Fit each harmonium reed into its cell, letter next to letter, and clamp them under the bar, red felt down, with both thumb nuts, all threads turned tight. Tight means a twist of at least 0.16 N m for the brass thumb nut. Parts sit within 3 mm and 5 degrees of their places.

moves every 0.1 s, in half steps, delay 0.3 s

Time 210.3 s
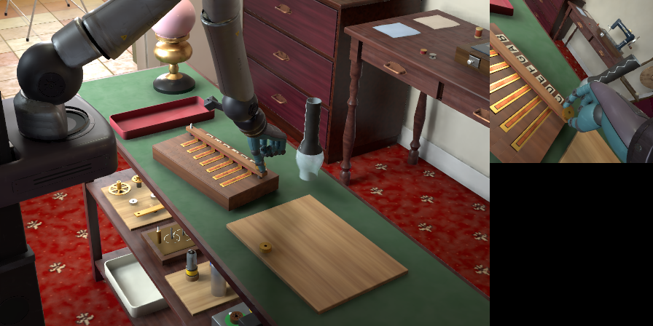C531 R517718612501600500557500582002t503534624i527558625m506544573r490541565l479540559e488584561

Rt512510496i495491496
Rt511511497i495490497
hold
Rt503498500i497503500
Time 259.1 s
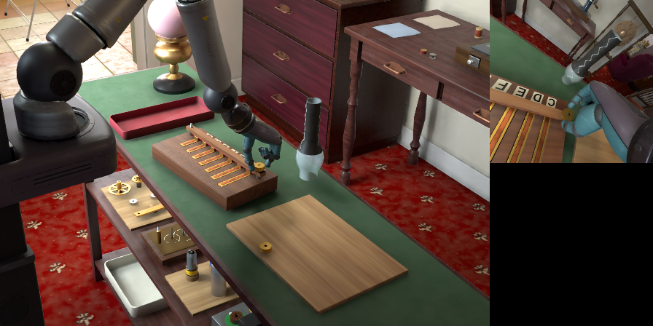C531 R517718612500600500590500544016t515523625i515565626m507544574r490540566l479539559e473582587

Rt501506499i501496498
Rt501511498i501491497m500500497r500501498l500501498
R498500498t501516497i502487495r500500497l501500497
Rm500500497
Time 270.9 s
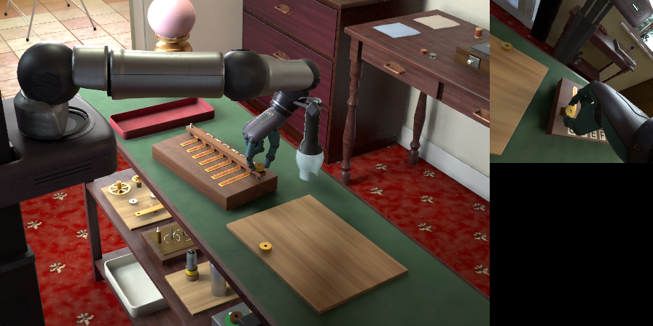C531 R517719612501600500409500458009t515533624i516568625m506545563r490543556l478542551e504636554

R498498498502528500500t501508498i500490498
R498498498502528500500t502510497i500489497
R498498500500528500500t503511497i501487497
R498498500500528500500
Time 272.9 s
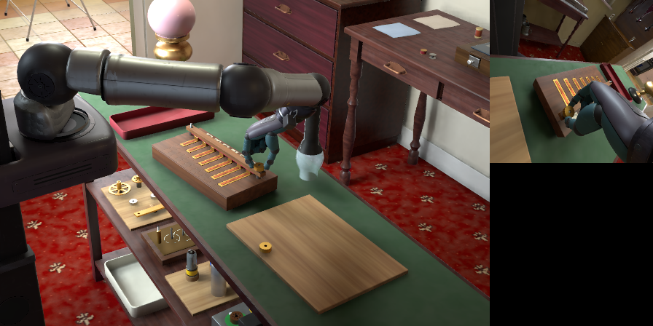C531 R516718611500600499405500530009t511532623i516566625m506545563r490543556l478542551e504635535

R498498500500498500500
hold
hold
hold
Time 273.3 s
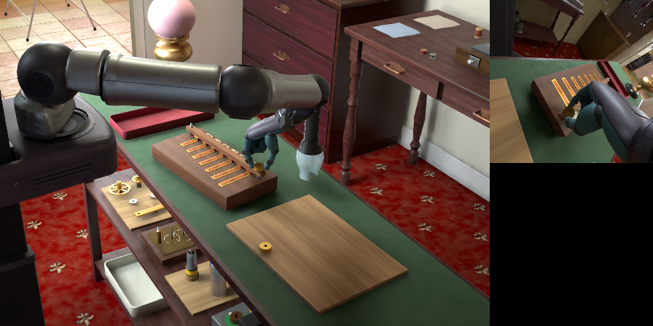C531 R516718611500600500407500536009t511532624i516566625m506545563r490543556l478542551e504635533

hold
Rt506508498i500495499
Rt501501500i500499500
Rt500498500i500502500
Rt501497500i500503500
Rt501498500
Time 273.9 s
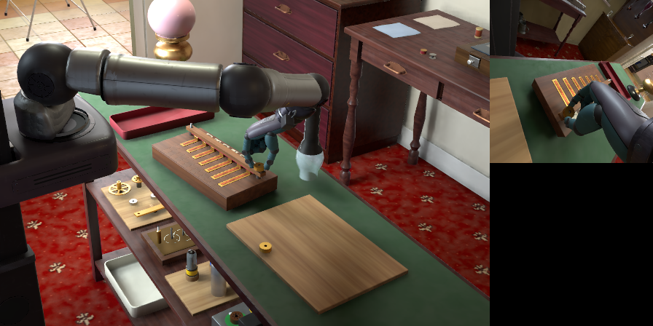C531 R516718611500600499406501533009t511532624i516567625m506545563r490543556l478542551e504635534

hold
Rt501497500i500499500m500499502r500499501l500499501
Rt502496500m500499505r500497503l500500503
Rm500498507r500498506l500499504
Rt502498500i499500500m500499507r500499504
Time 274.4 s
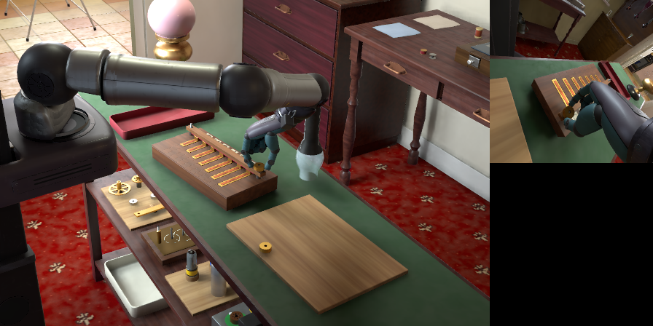C531 R516718611500600499406501533014t512528624i516569625m506545563r490542556l478542551e504634534

Rr500499503
Rr500500502l500500502
Rr500500502
Rt501502500i500498500m500500503r500501504l501498504
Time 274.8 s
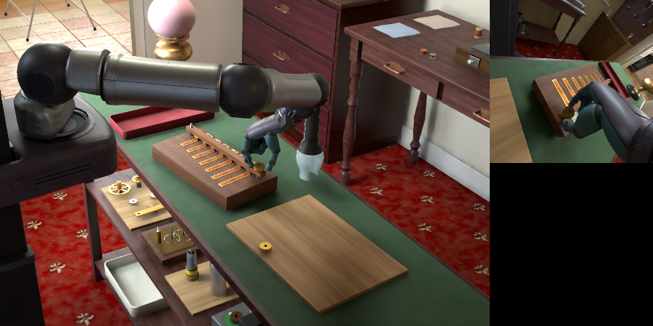C531 R516718611500600499406501533016t514525624i515569625m506543571r490540561l478541555e504634534

R496502500t501504500i500496500
R494506499
R494506499502500500500i500501500
R496502498i500498500
Rt501514496i502486496m500501498r500500498l500500499
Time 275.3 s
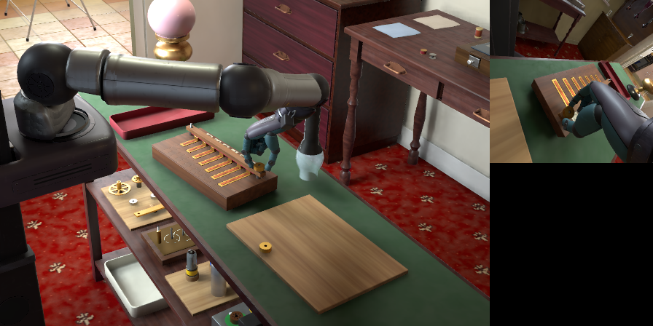C531 R516719611500600499406501533012t515528624i515567625m507543574r490540566l479539559e504635534

R496502500t503526491i504474490m500500497r500500497l501500497
R496500500498506500500t504531487i506469486m500500497
R498498502498514500500i506471487m500500497r500500497
R498498502498522498500t503531487i505472488m500500497r500500497l501501498
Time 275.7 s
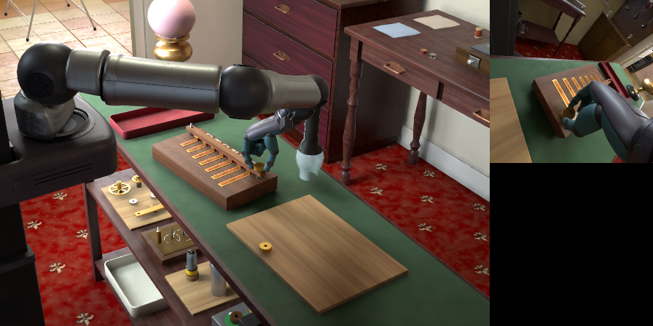C531 R516719611500600500406500533010t515529624i515565625m507544573r490540565l479539559e504635534

R498498502500526498500t503528489i505475490m500500497l501501498
R498498502500530498500t503531487i505472488m500500497r500500497l500500498
R498498500500532500500t504528489i504475490m500500497l500500498
R500498500500534500500t506531487i505473488m500500497r499500497l500500498
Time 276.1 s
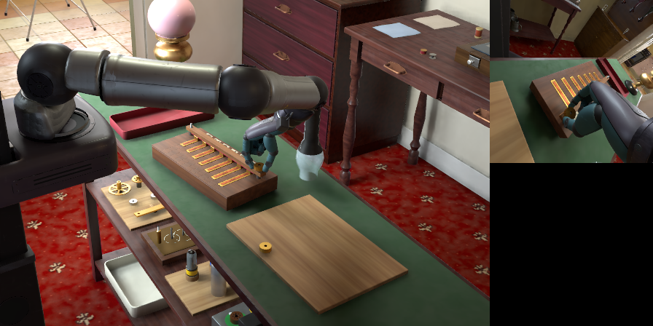C531 R515719611500600499409501541008t515530623i516563624m507544570r490540561l479540556e504634532

R498500500500536500500t506529488i501475489m500500497l500501498
R496498500500534500500t507528488m500500497r500501498e496498465
R498498502502532500500t509529487i500476488m500501498l500501499
R500498502502530500500t511529488m500501498l500501499
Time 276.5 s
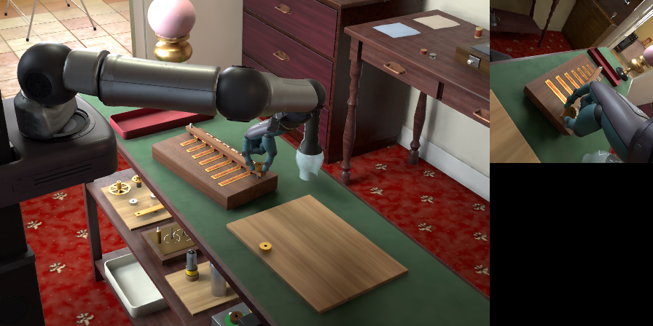C531 R516719611500600499418501557005t512532623i523559624m507544566r490540558l479540553e503633528

R500498502500526500500r499501499
R498498500500518498500
R500498500500510498500t502523490i502481491r499501499
Rt501516493i501486494r500501499l500501499
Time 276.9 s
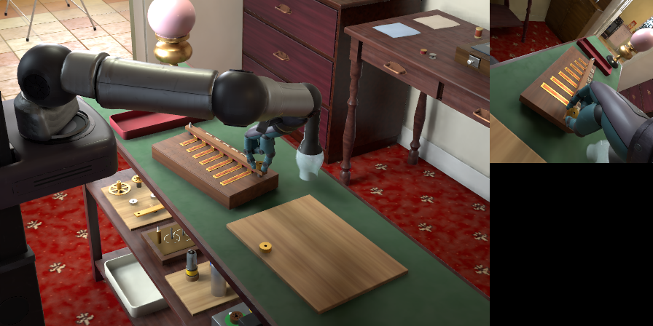C531 R516719611500600499430500572003t511533623i519559624m507545563r491541557l478541552e502633522

R498498500t498491504i497511505m500499505r500500503l500499503
Ri499506504m499499512r500498510l501497509
Ri499505503
R498494500t500487501i498516501
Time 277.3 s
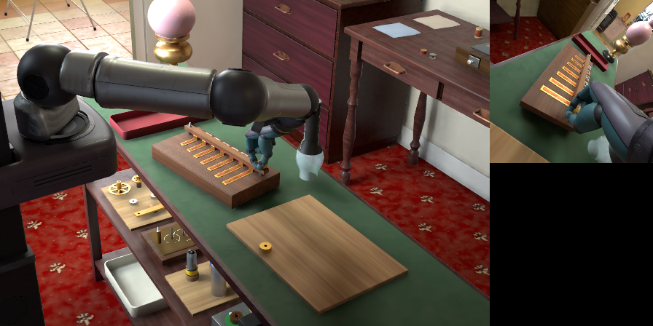C531 R515719611500600499435501576000t515542621i517551622m507545563r490542556l478542551e502632520

R496484498t500489500i498519500r500500502
R498476500i498520500
R501474506i499507500
R507482515i500498500
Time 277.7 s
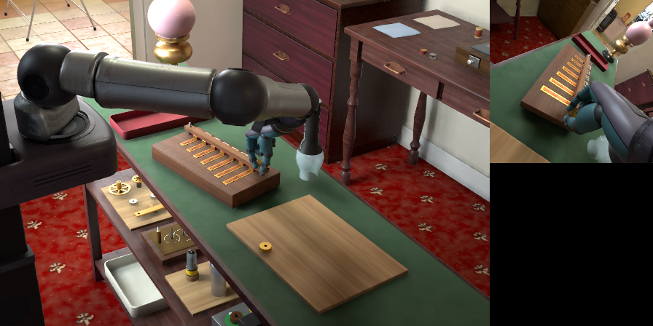C531 R516719611500600499435501576008t515530624i516562625m506544574r490540566l479539560e502631520

R510496519502500500500
R510510519
R505522513i500498500
R501524506
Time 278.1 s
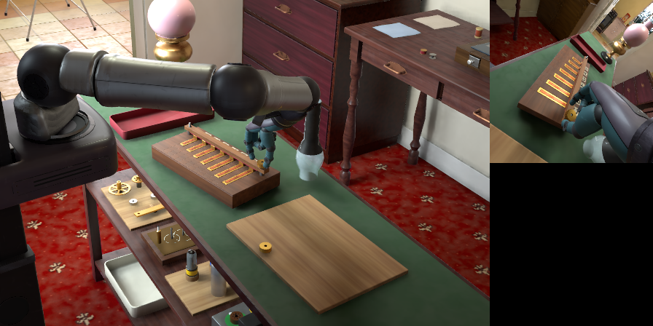C531 R517715613500600499435501576020t515523624i515572625m506543574r490540566l479539560e502629522

hold
hold
hold
R500498498500514500500i500499500
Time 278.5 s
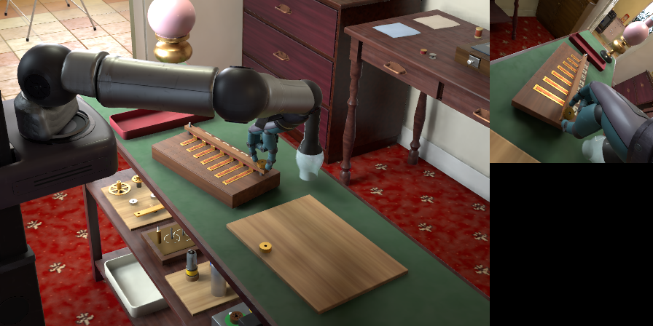C531 R517718615500600500435500576019t515523624i515571625m506543574r490540566l479539560e503632524

R500498498500528500500
R500498498500540500500
R498498500500546500500e491478469
R498498500500552498500
R498498500500558498500
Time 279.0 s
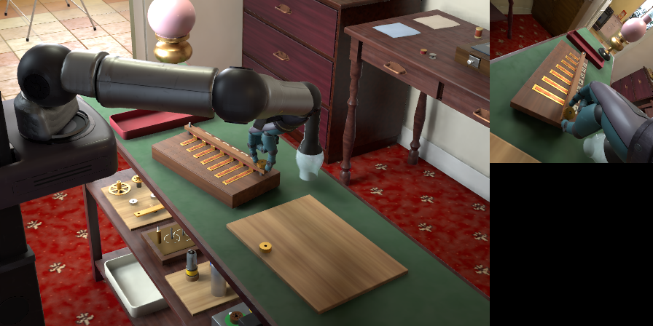C531 R518719615500600500440500580019t515523624i515571625m506543574r490540566l479539560e502631522

R498498500500560498500
R498498500500562500500
R498498500500560500500
R498498500500560500500
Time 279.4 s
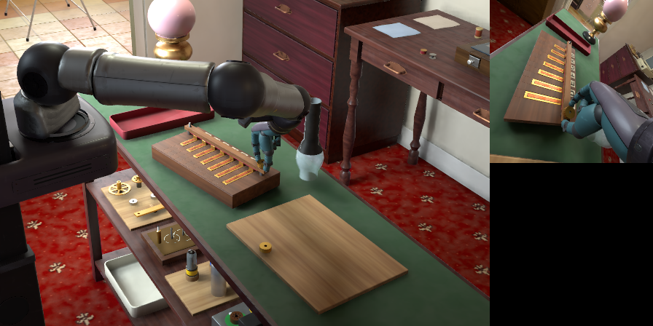C531 R518719615500600500470500595019t515523624i515570625m506543574r490540566l479539560e501623518

R498500500500558498500
R498500500500554498500
R500502500500548498500
R502500498502542498500
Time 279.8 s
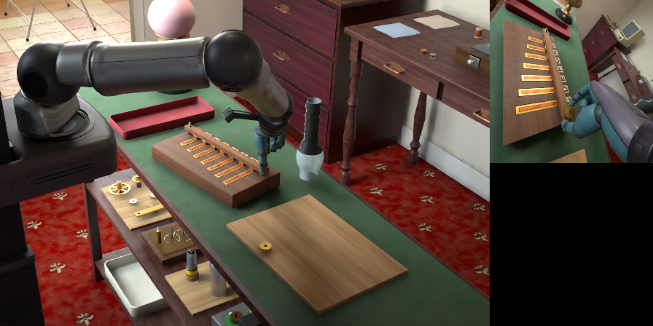C531 R518719615499600499505501600019t515523624i515570625m506543574r490540566l479539560e500608524

R502500498502528498500
R500498498500516500500
hold
hold
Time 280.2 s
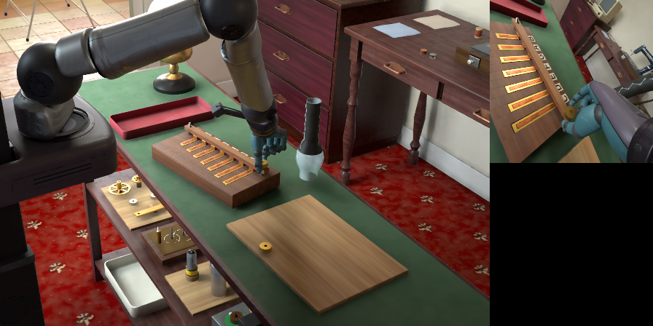C531 R518719615500600500530500595019t515523624i515570625m506543574r490540566l479539560e497597537

hold
hold
hold
hold
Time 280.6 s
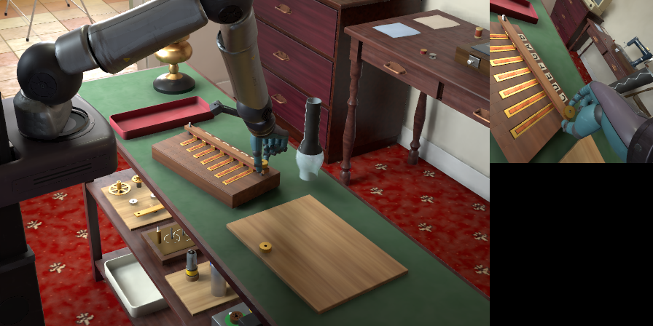C531 R518719615500600500537500593019t515523624i515570625m506543574r490540566l479539560e496594542

R498498502
hold
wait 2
R498500498t500505500i500496500
hold
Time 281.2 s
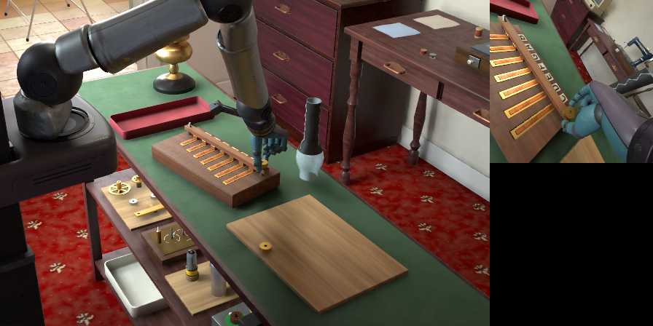C531 R518719615500600500537500593019t515523624i515570625m506543574r490540566l479539560e496593543

Ri500495500
R498498498t500504500i500495500
Rt500504500i500495500
Rt500505499i500494499
R498498498500506500500t502517495i503482494m500500497r500500498l500501498
R498498498500512500500t503528489i505471488r500500497l501500497
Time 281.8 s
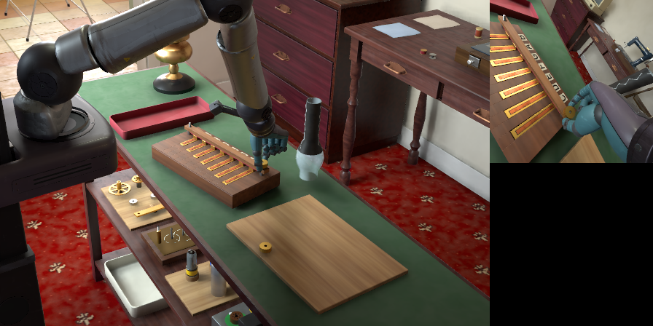C531 R518719615500600500537500593012t515528624i515566626m506543574r490540566l479539560e496594543

R498498500500518500500t504531486i506468485m500500497
R498498500500522500500t503532486i506467485m500500497r500500497l501501497
R498496500500526498500m500500497r500500497l501500497
R498496500500528498500m500500497
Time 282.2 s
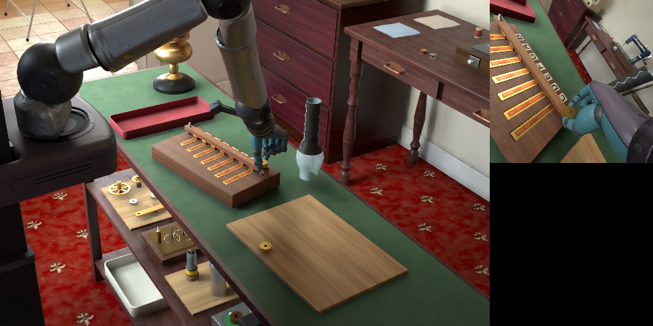C531 R518719615499600500541500591009t516531624i515565625m506544572r490540564l479539558e495592544

R500496498500528498500m500500497r500500497l500500498
R500496498500526500500
R500496498500524500500m500500497r500501497l500500498
R500496498500520500500
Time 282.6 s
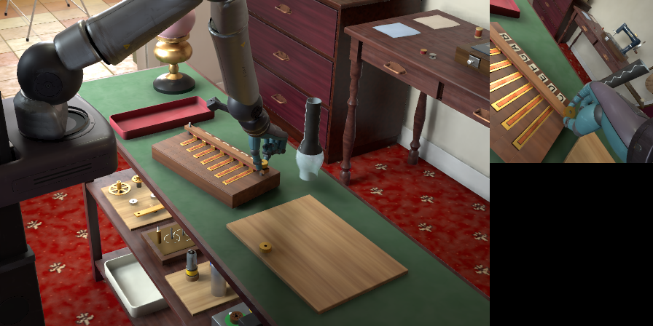C531 R518719615500600500554500584008t513531624i515564625m506544569r490540561l479539555e492588555

R500496498500514500500t508532486m500500497r500501498l500501498
hold
hold
Rt510532486i506470486m500501498r500501499l500501499
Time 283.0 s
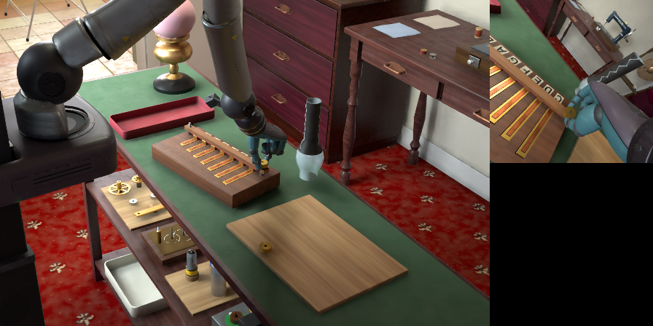C531 R517719615499600500565500576008t511531624i516563625m506544565r490541558l479539553e489585563

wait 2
R500496496500506498500t510532486i506470486r499501499l500501500
R500496498500514498500
R500496498500522500500
R500496498500526500500
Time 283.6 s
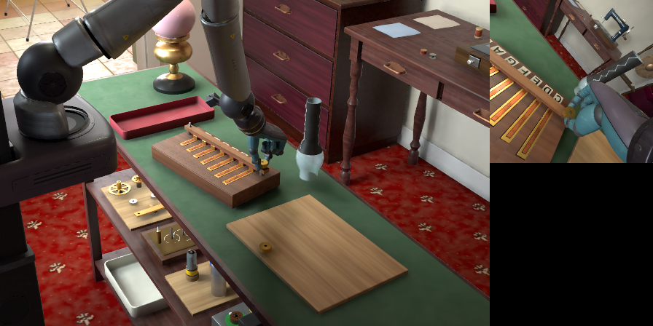C531 R518719615499600500566500575008t511531624i515563625m506545562r490542556l478541551e488585565

R500496498500528500500
R500496498498526500500t511533486r500501500
R500496498498526500500
R500496496500522500500t513533486
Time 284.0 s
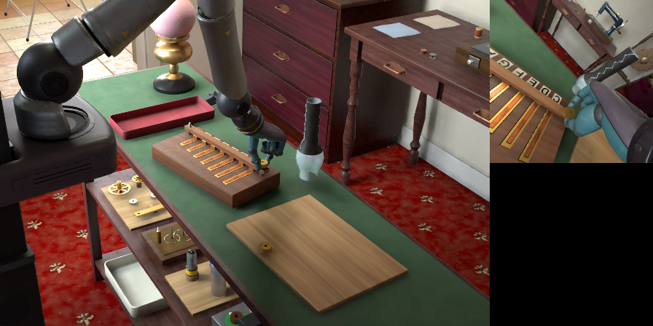C531 R518719615500600500573500568008t511531624i516563625m506545562r489542556l478542551e485584570

R498496496500516498500
Rt515533486i505471487
hold
R500496498
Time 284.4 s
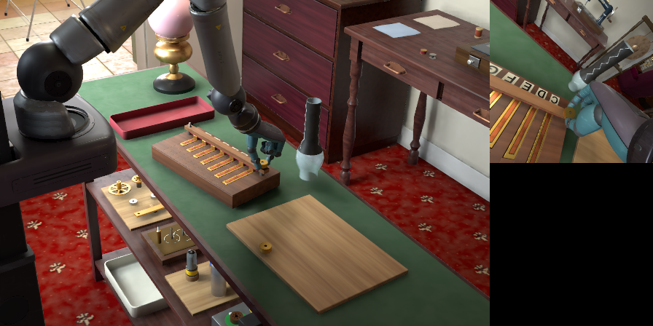C531 R518719615500600500582500557008t509531624i516562625m506545562r490543556l478542551e481583578

Rt517533485
hold
hold
hold
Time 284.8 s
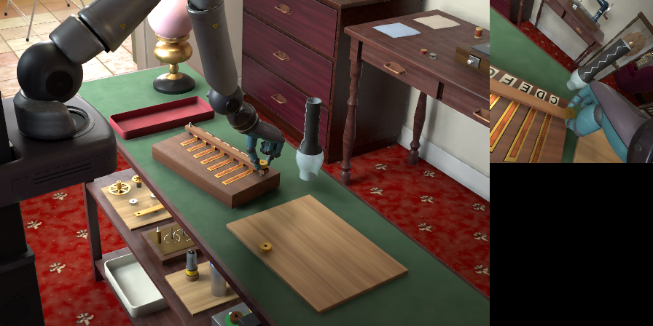C531 R518719615500600500584500554008t509531624i516562625m506545562r490543556l478542551e480583579

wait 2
Rt510518495i502485495
Rt499500500i500499500
Rt500498500i500502500
Rt501496500i500504500
R498496498t503492500i499509500m500499503r500499502l500499501
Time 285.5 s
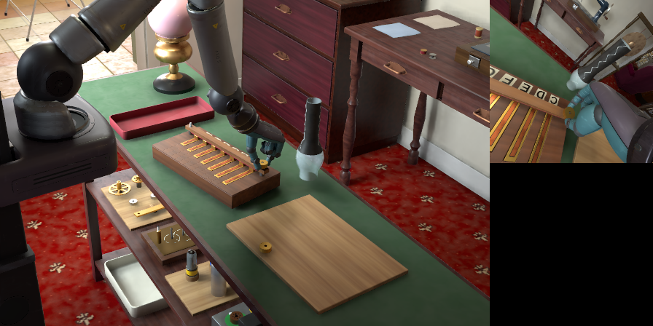C531 R518719615500600500584500555008t510530624i516562625m506545562r490543556l478542551e480583579

R498492498t505492500i499509500m500498507r500500504l501498505
R498476496t504496500i499505500m500499509r500499505l500499503
R499460492500496502500m500499507r501497505l501498505
R498460478500482502500t502502500i500499500m500501505r500497504l501499504
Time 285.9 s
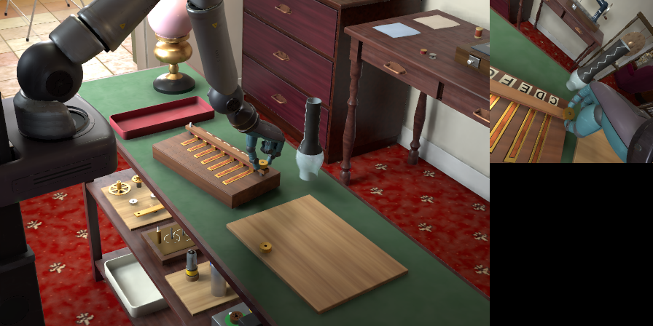C531 R518719615500600500584500554018t510524624i516569625m506544564r490543557l478541552e479582580

R498470462500466502500m500500502r500498503
R498484443500450500500m500500502r500500502
R501490434500440500500m500500502r500500502l500500502
R499496430502436500500l500500501
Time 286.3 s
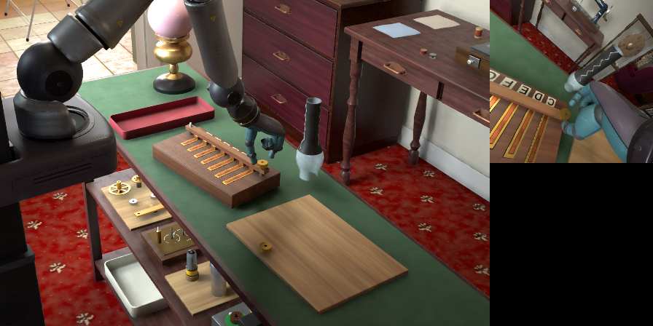C531 R518714614500600500582500557021t514521624i515572625m506543572r490540563l478539557e478578576

R499498430502436502500r500500502
R497500429502436502500
R501500430500436500500
R503500428502436498500
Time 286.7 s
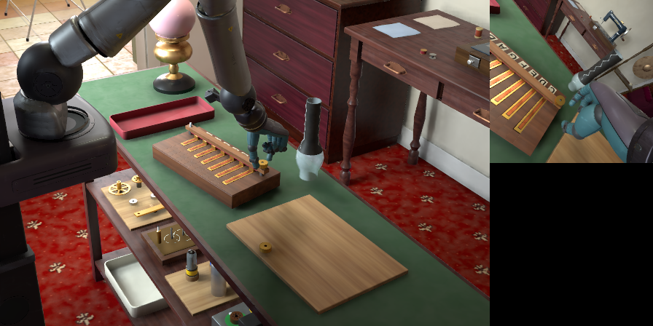C531 R518712605500600499561501579020t515522624i515572625m506543574r490540565l478539559e487579550

R505500428502436498500
R503500428502434500500
R501502430502434500500
R499506430502432500500
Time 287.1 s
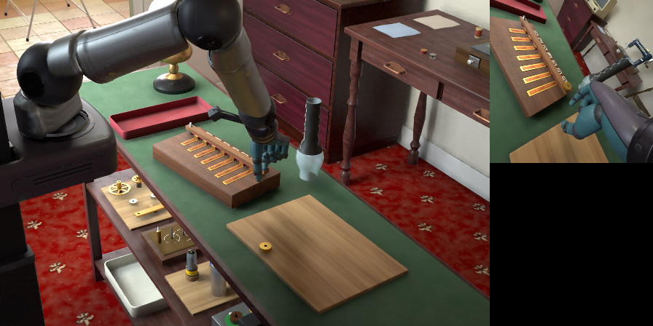C531 R517713593499600499527502596020t515522624i515572625m506543574r490540566l478539559e491598509

R497508429502432500500
R495510431500432502500
R495512431500434502500
R495514431500434502500e502536500
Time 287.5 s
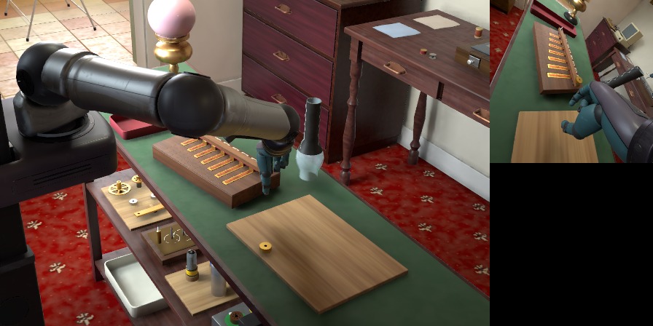C531 R518713581500600500489501599020t515522624i515572625m506543574r490540566l478539559e484622487

R497516431500432500500e507530507
R497518431500432500500
R497522431498434500500
R497526435498438500500
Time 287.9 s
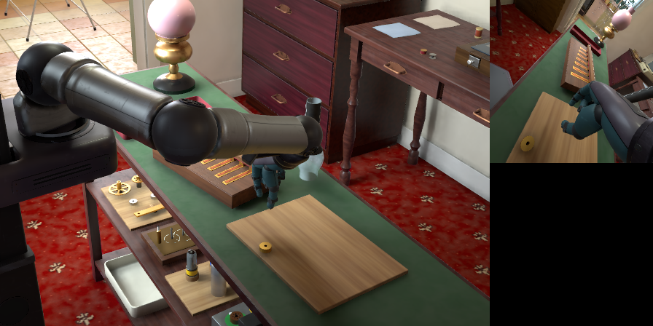C531 R518715569500600500452500588020t515522624i515572625m506543574r490540566l479539559e483630484

R498530441498444500500
R497534455500456502500e511520515
R497536468498468500500e507524511
R496528481498482500500e503520506
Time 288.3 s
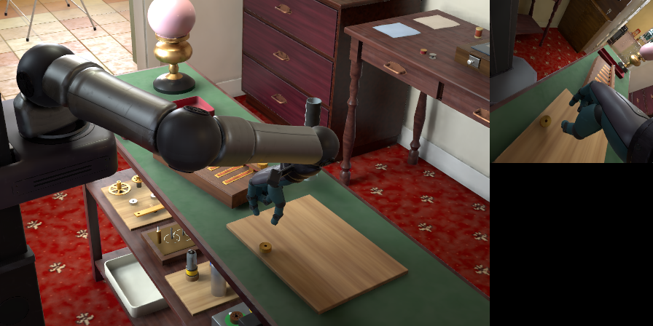C531 R518720556501600500419500559020t515522624i515572625m506543574r490540566l479539559e485634487

R497518492e505510507
R498504498
hold
R498498500500500500500
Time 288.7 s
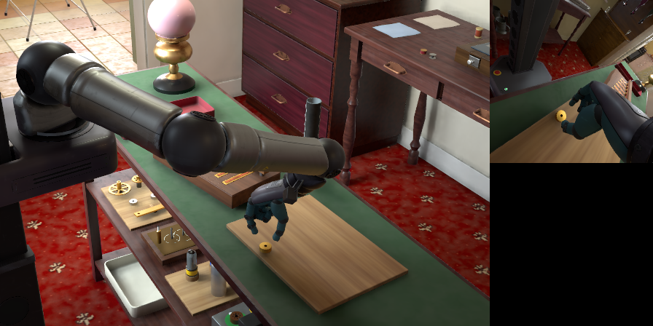C531 R518725550500600500410500544020t515522624i515572625m506543574r490540566l479539559e486637488

hold
R498502502
R498514504
R498526504502500500500
R498530502
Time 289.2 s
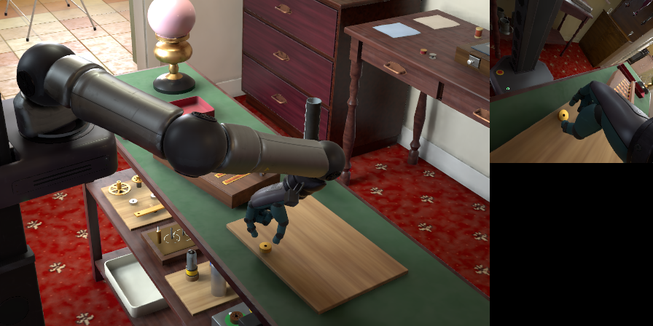C531 R518726550500600500410500543020t515522624i515572625m506543574r490540566l479539559e486637489

R498528500
R498520500
R498514500
hold
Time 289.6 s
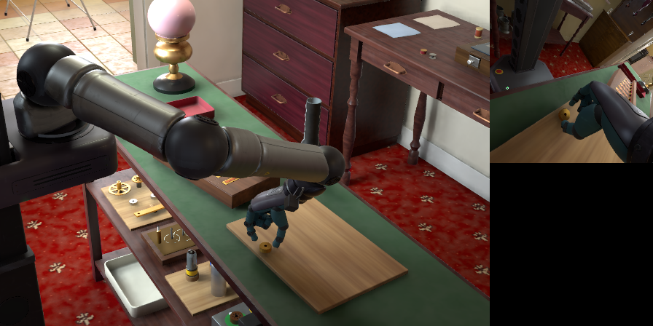C531 R519730551500600500410500543020t515522624i515572625m506543574r490540566l479539559e487640490

hold
hold
hold
hold
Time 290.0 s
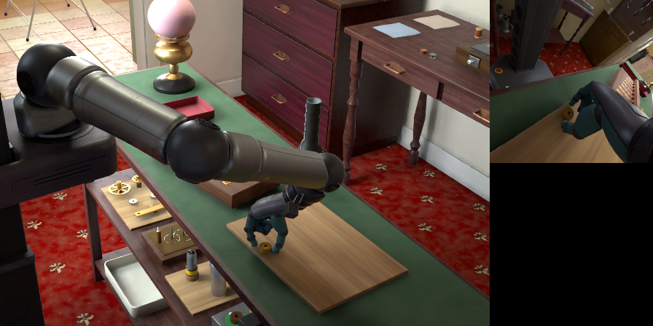C531 R519732551500600501410500543020t515522624i515572625m506543574r490540566l479539559e487641490

hold
R496500502
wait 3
Rt501503500i500497500
Rt501504500i500496500
Rt500504500
Rt500504500i500496500
Ri500496500
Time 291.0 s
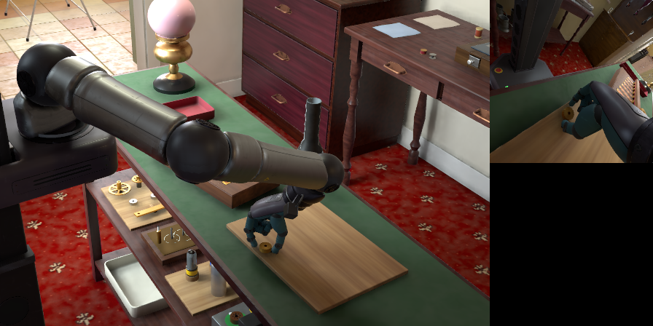C531 R518733551500600501410500543018t515523624i515570625m506543574r490540566l479539559e487641490

R498496500t500503500i500496500
R498478500t500503500i500496500
R496454504t499500500i500499500
R488430523500492500500t500504499i500495499m500500499r500501499e502464498
